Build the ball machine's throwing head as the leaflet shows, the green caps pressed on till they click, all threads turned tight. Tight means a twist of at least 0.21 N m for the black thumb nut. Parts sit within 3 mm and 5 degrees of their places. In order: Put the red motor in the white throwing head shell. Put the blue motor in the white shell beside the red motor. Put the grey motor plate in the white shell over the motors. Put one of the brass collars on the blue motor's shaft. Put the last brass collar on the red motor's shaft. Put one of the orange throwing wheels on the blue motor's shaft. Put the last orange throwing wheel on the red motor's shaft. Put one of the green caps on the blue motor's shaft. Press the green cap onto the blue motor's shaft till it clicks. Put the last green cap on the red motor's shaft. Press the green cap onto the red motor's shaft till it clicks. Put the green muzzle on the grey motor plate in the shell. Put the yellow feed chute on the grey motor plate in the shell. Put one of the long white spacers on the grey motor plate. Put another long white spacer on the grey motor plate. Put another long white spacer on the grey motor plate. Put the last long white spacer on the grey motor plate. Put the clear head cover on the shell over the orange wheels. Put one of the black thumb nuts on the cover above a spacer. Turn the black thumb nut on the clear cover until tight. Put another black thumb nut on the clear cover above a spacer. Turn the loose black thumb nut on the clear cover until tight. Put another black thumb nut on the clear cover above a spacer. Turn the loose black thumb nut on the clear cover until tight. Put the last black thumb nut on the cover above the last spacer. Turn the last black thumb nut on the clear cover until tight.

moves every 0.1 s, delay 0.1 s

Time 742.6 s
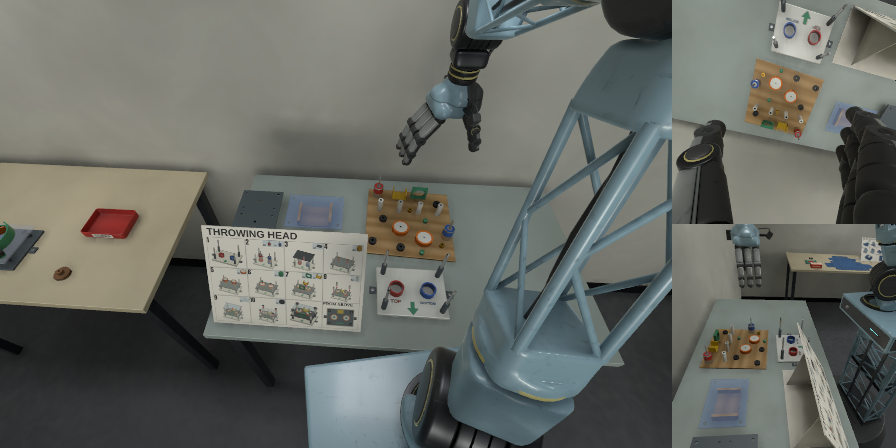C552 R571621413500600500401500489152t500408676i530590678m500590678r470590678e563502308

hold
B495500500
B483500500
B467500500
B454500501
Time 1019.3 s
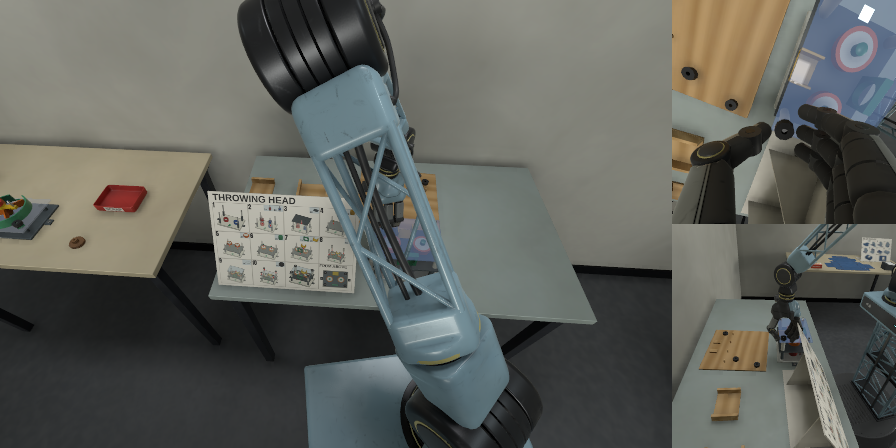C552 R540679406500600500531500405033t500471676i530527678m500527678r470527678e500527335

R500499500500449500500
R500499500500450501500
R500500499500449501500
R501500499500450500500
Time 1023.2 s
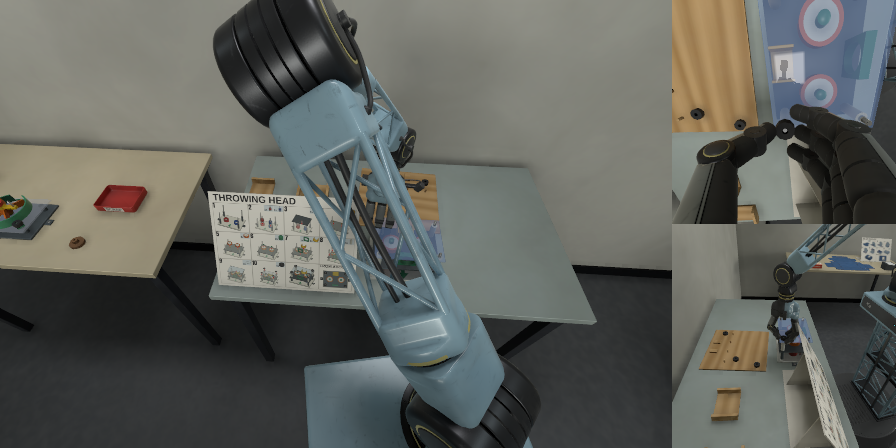C552 R540680406500600500474500403023t500478676i530516676m500524679r470516676e494531335

R500500499t500511496m500489497
hold
Rt500510497m500490497
Rt500504499m500496499
Rt500499500i500501500m500501500r500501500
hold
Rt500499500i500502500m500501500r500502500
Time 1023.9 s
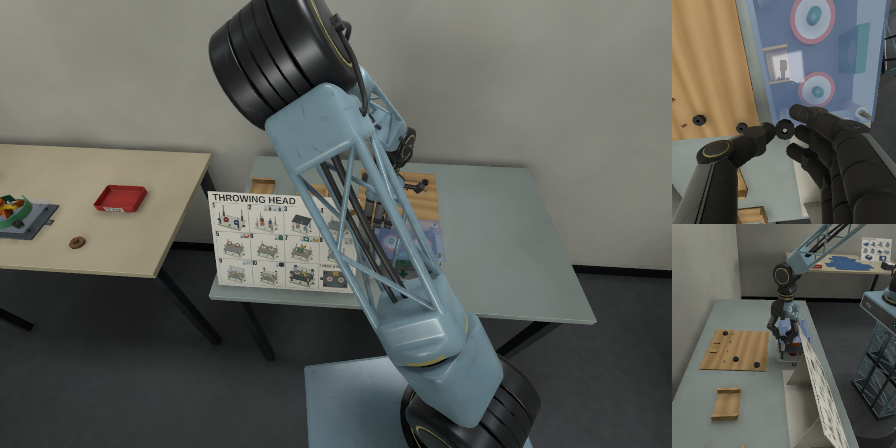C552 R540680406500600500471500404026t500476676i530516676m500525679r470516676e492532335

Ri500502500m500501500r500502500
Rt500499500i500503500m500502500r500503500
Rt500495500i500507501m500504500r500507501
Rt500494499i500508501m500503499r500508501
Ri500507501m500501499r500507501
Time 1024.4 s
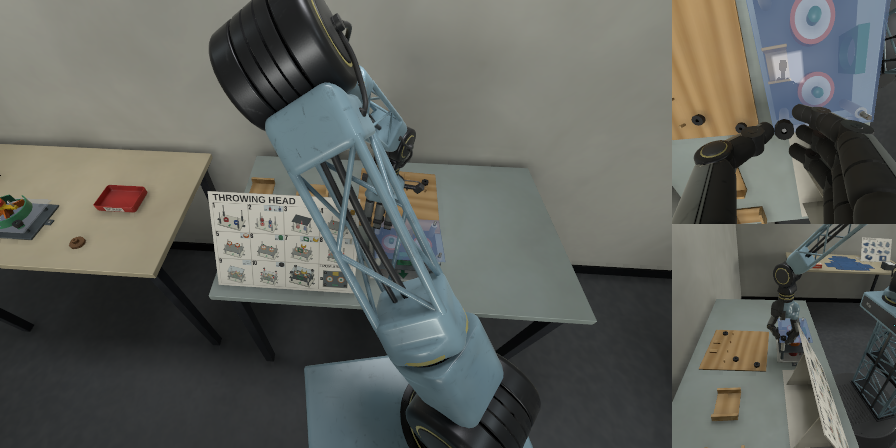C552 R540680406500600500471500404031t500473676i530520677m500527679r470520677e492532335

Rt500498500i500505501r500505501
Rm500499500
hold
R500500500501493500500t500501500
R500500500501483500500
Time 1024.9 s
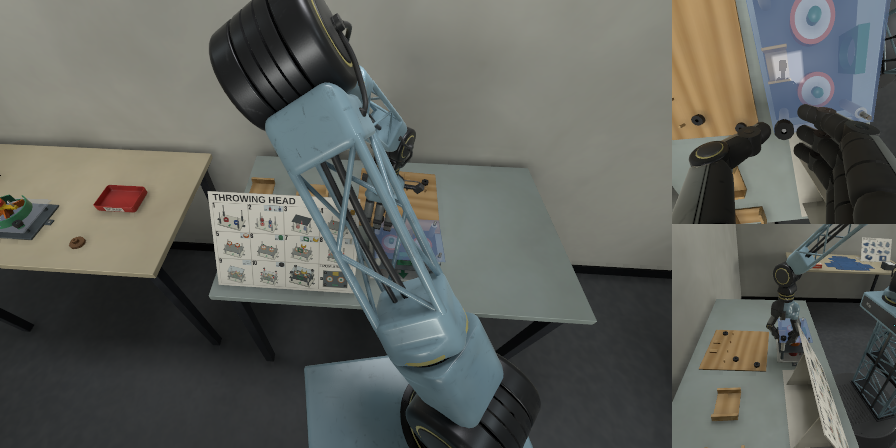C552 R540680406500600500471500404034t500470676i530526678m500527678r470526678e492532335

R501499500500470500500
R500499500500458500500
R500499500500452500500
R500499499500450500500r500501500
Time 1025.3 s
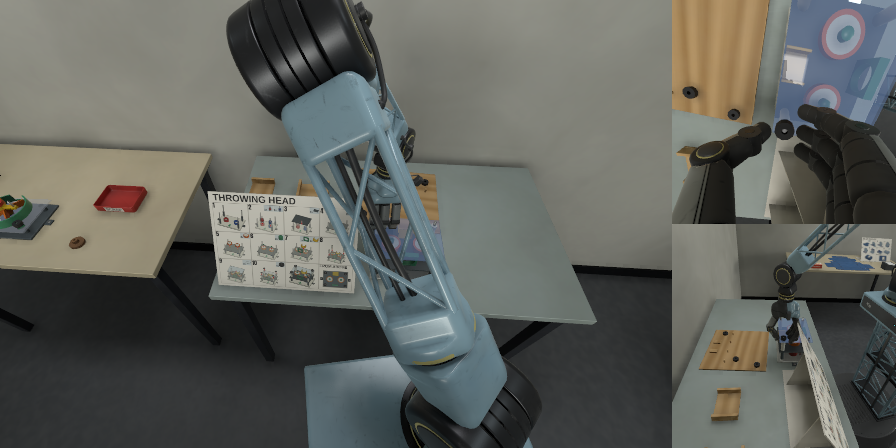C552 R540680406500600500512500401033t500470676i530526678m500527678r470526678e499528335

R500499499500450500500
R500500499500450501500
R500500499500449501500
R501500500500448500500
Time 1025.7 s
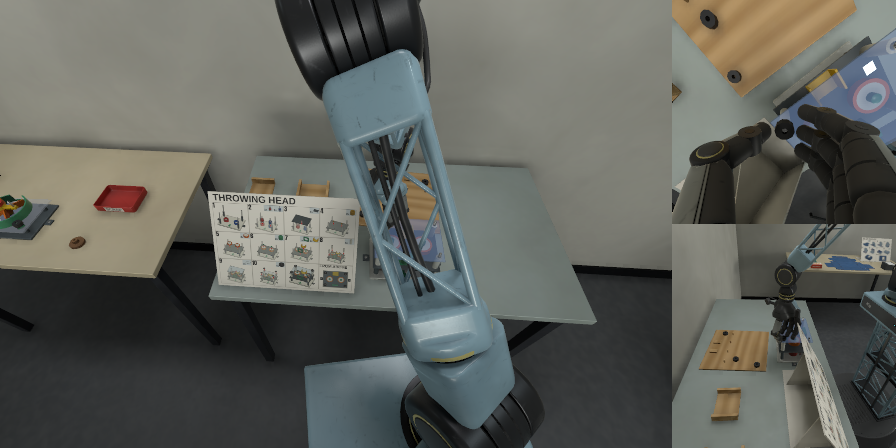C552 R540680406500600500581500442033t500471676i530526678m500527678r470527678e513522336

R500499500500453500500
R500499499500462500500
R500500499500475501500
R500500500500489501500
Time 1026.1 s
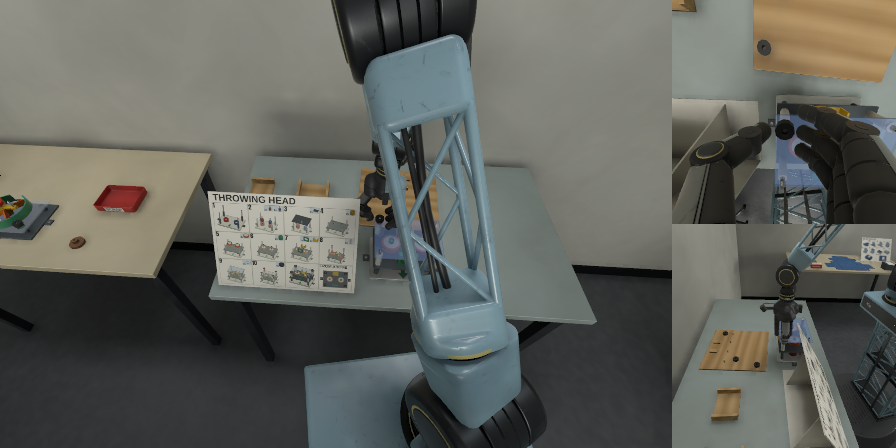C552 R540680406501600500600499496033t500471676i530526678m500527678r470527678e520520336

hold
hold
hold
hold
Rt500503500i500498500m500497500r500497500
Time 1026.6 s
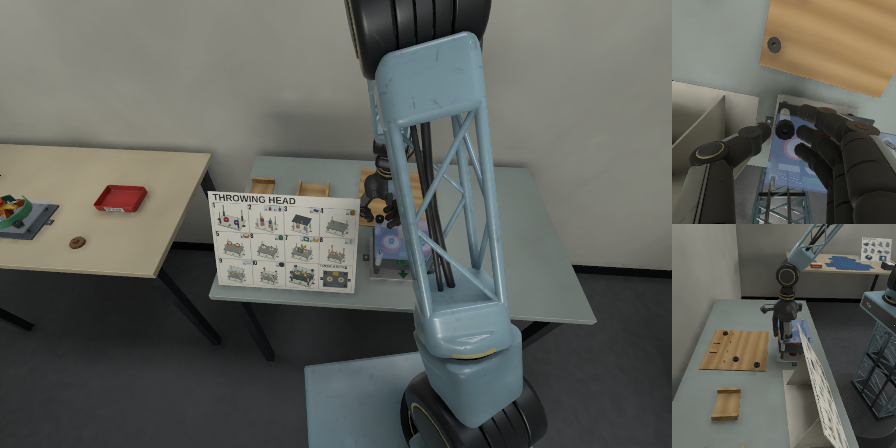C552 R540680406500600500600500506033t500471676i530526678m500527678r470527678e521520336

Rt500505500i500496500m500495500r500495500
hold
Rt500504500i500496500m500495500r500495500
Rt500499500i500501500m500499500r500501500
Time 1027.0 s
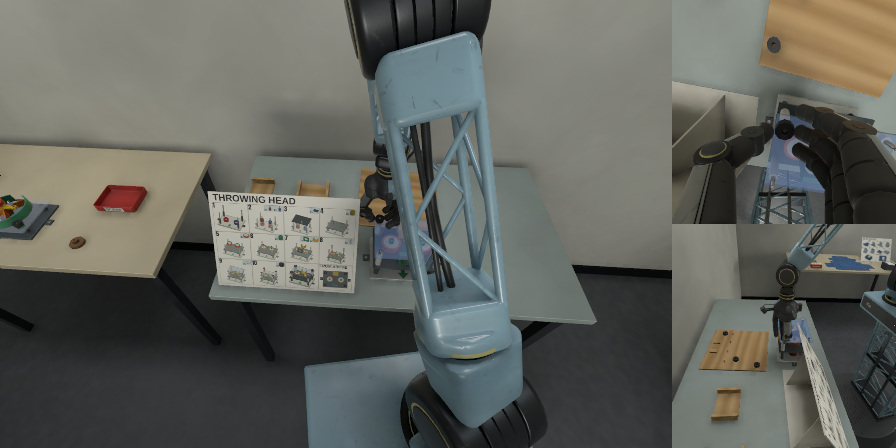C552 R540680406500600500600500506024t500475676i530522678m500523678r470522678e521520336

Rt500502499i500500499m500498499r500499500
Rt500506498i500498499m500496498r500498499
Rt500511496i500495499m500494498r500495498
hold
Rt500510497i500496499m500493498r500496499
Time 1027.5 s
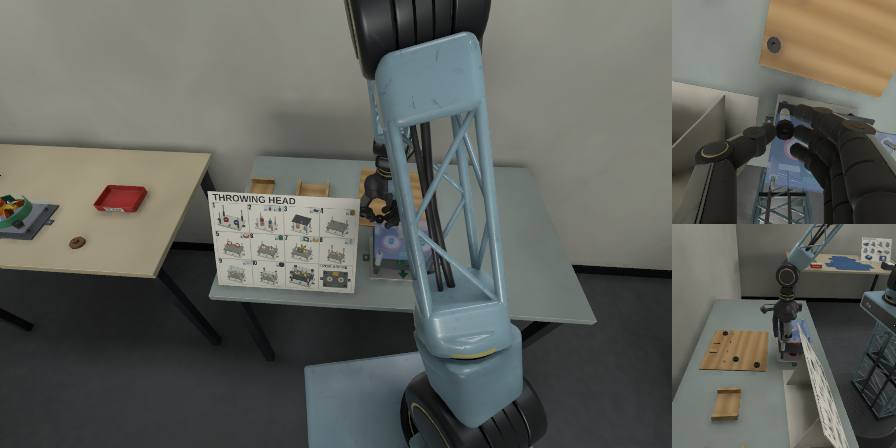C552 R540680406500600500600500506022t500478674i530520677m500523678r470520677e522520336

R501500500m500492498
R501500500500499500500i500498500m500491498r500498500
Ri500498500r500498500
hold
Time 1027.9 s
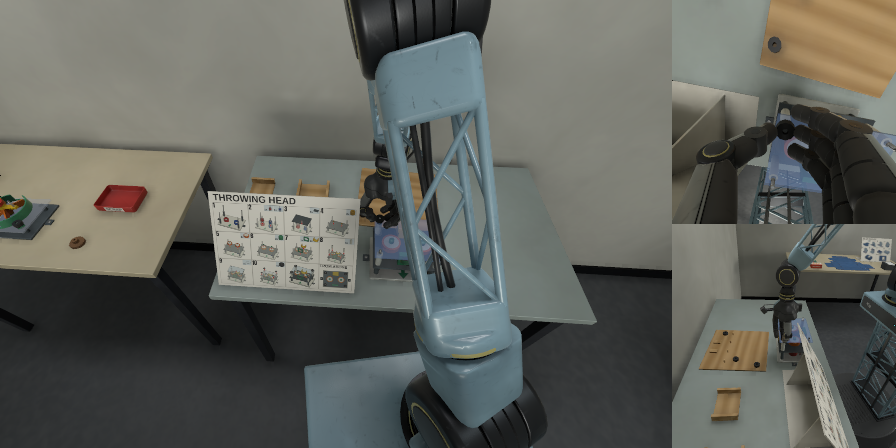C552 R540680406500600500600500506021t500479675i530517676m500523678r470516676e522520336

R501500500500505500500t500509497m500490497
R501500500500514500500i500499500r500499500
R501501500500526500500
R500501500500540500500
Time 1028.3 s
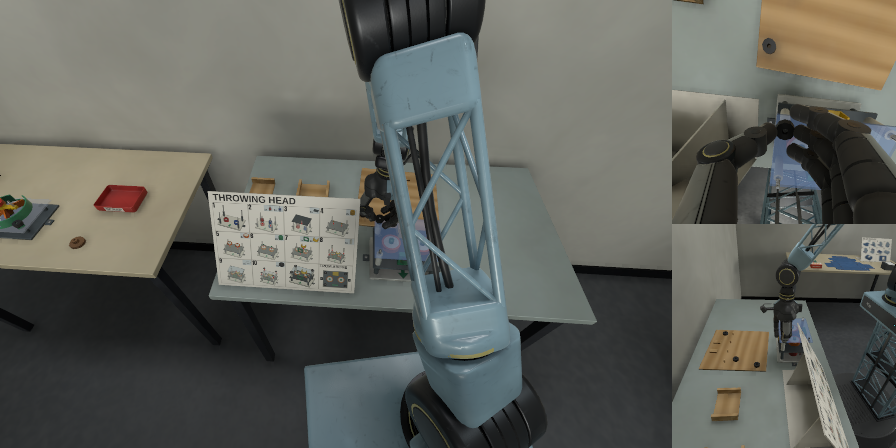C552 R540680406500600500600500493021t500479675i530516676m500523678r470515676e520520336

R500500500500549500500t500510497i500499500
R501501500499552499500e469512499
R501501500499551499500
R500501500500551499500r500499500
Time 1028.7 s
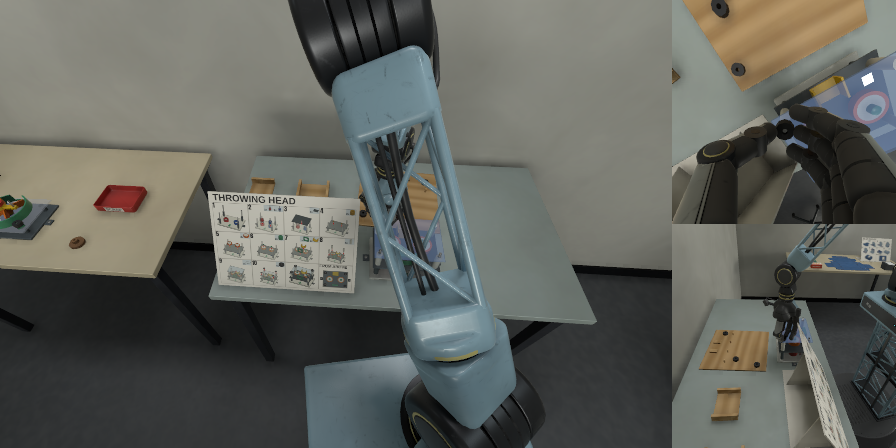C552 R540680406500600500572500431021t500479675i530515676m500523678r470515676e511523336

R501501500500551500500
R501501499500551500500t500509497
R501501499500548500500t500508497i500501500r500501500
R500501499500540499500
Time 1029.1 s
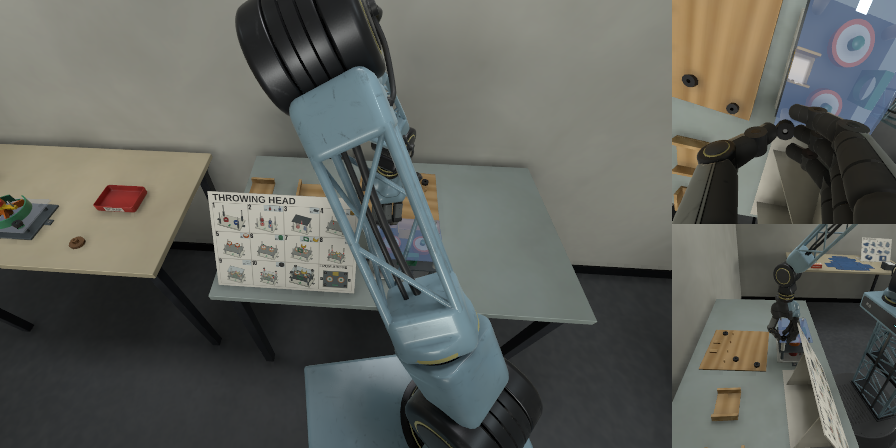C552 R540679406500600500506500400021t500479675i530515676m500523678r470514676e500528335

R500501499499529500500t500507498m500491498
R500501499499515500500
Rt500509497m500490497
Ri500499500r500499500
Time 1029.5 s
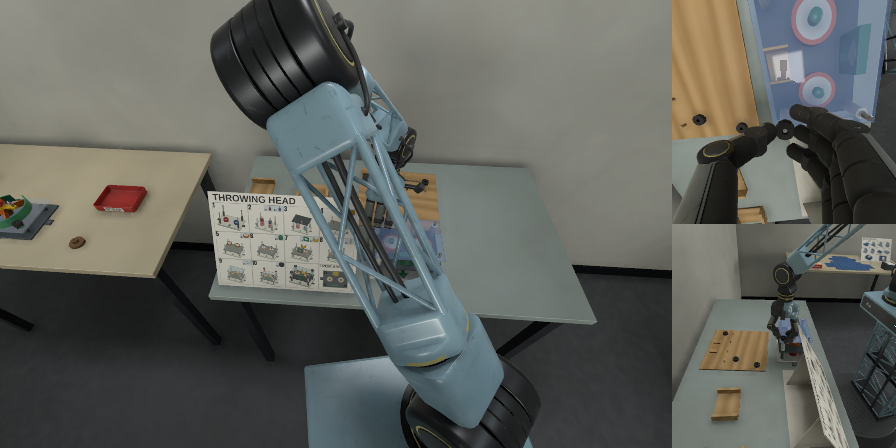C552 R540679406500600500471500404021t500479675i530516676m500523678r470515676e493532335

hold
Rt500507498m500493498
Rt500502500i500501500m500498500r500501500
Rt500499500m500501500
Ri500502500r500502500
Rt500499500i500502500m500501500r500502500
Rt500499500i500502500m500501500r500502500
Rt500497500i500504500m500504500r500504500
R500500500t500494500i500507501m500505500r500507501
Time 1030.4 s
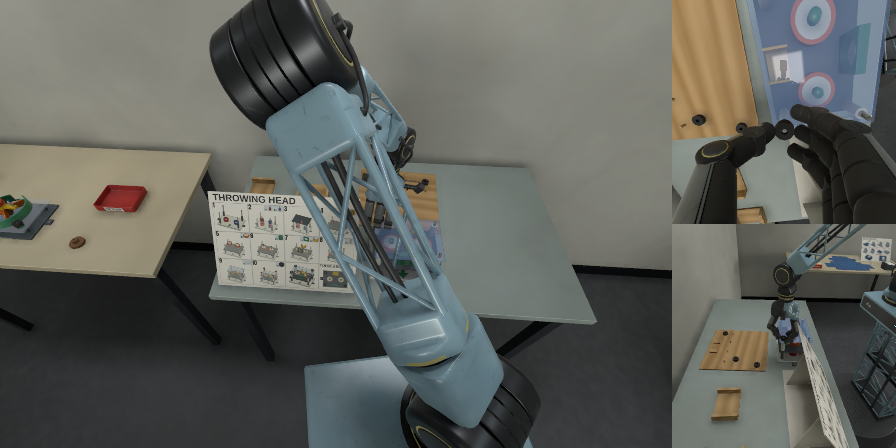C552 R540680406500600500471500404024t500476675i530517676m500524679r470517676e493532335

Rt500493500i500508502m500503500r500508502
Rt500496500r500507501
R500500500500498500500i500504501r500505501
R500499500500490500500m500499499
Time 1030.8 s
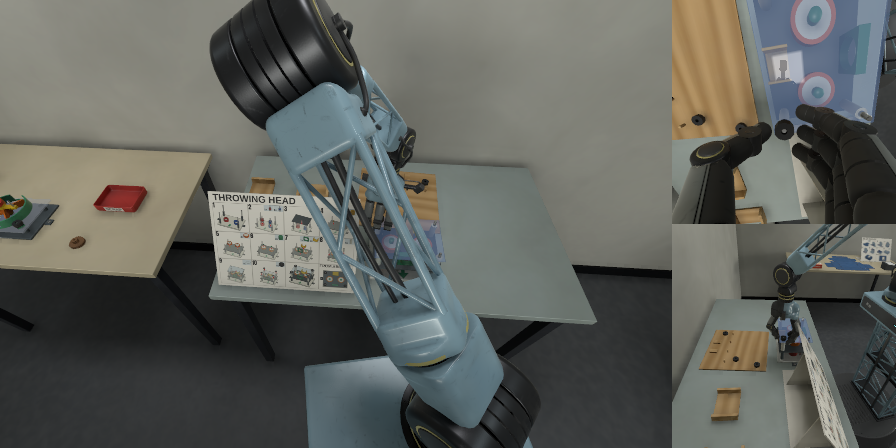C552 R540680406500600500472500404034t500470676i530524678m500528679r470524677e493532335

R500499500500479500500i500502500
R501499500500465500500
R500499500500454501500
R500499500500450501500e525486500
